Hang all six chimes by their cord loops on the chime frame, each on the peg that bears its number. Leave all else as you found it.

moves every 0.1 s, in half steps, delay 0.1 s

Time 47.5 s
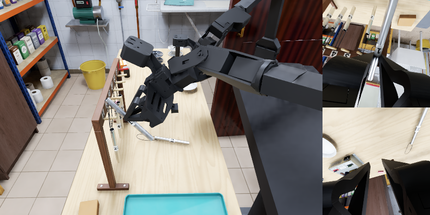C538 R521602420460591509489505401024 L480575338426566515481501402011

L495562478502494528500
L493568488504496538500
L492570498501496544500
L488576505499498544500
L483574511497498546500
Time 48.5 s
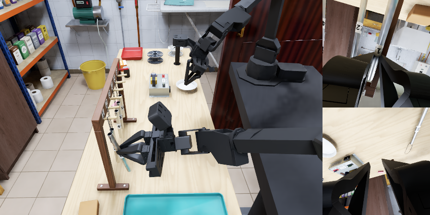C538 R521602420460591509489505401024 L473603337403523508492499400011

L483512521502500530500
hold
L493488512
hold
hold
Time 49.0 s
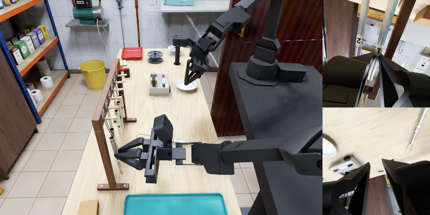C538 R521602420460591509489505401024 L471608339401510507493498400011

hold
L498480508504502506513
L498482508
hold
L498484506502500504500
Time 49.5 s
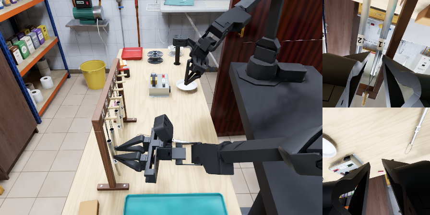C538 R521602420460591509489505401024 L470608339401509508492498400024

hold
L498484504
hold
hold
L514470505504502496500
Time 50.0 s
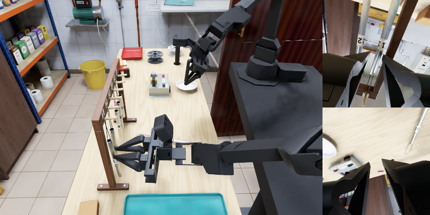C538 R521602420460591509489505401024 L470608339401509508492498400024

L532458504505502486500
L556454505506504474500
L573440513508504464500
L574440533508506460500
L571450553509508456500
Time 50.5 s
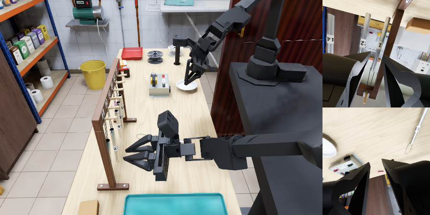C538 R521601420460591509489505401024 L478609339404525508491497400024

L564478572507510454500
L557502586505510454506
L552508593505510454500
L552514597501510452500
L556526600499510448500
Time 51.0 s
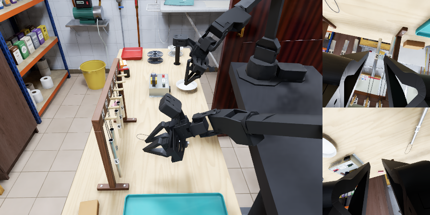C538 R521601420460591509489505401024 L490612351417555512484498401030

L560526604499510448500
L562524606499510448500
L562522604497510448500
L558520598497508452500
L553516587499508458500
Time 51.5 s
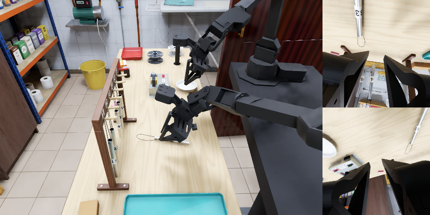C538 R521601420460591509489505401024 L501619369442580514476499403030

L540508567500506468500
L527500548501504480500
hold
L507486518504500496500
hold
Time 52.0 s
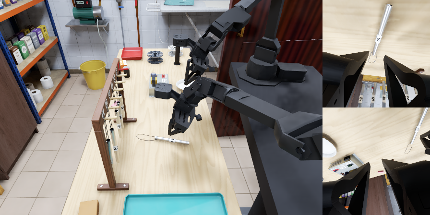C538 R521601420460591509489505401024 L508624379458590513474502404030

hold
L496494506502500496500
L494510504501500490500
L494528504499500484500
L494540504497498478500
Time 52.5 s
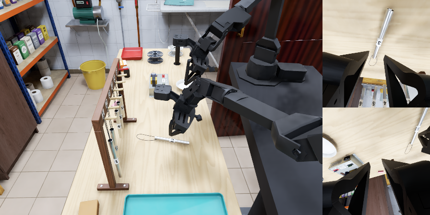C538 R521601420460591509489505401024 L508626379462592513474502404030

L496538506497498478500
L498530506499498482493
L496514506
L496498506
L496488506504500498500
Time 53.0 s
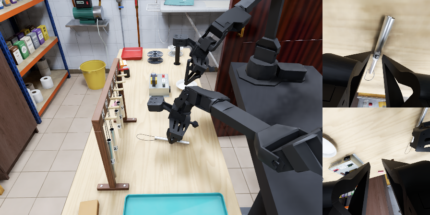C538 R521601420460591509489505401024 L508635379474596509475502403023

L496484506504500500477
hold
L496484508
hold
hold
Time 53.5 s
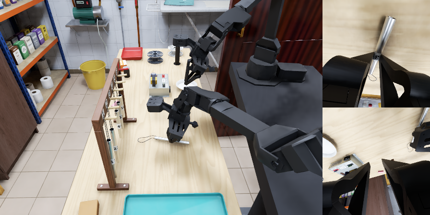C538 R521601420460591509489505401024 L508635379475596509475503403011

hold
L493442510507500508500
L492400507511500517500
L486356499514498529500
L479312491520498539500
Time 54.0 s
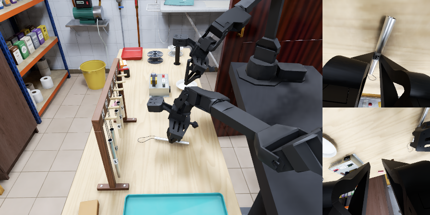C538 R521601420460591509489505401024 L508635378473596508475501403011

L471288482523498550500
L466288474523498554500
L462296466520498557500
L460300461518498557500
L461302455518498557500
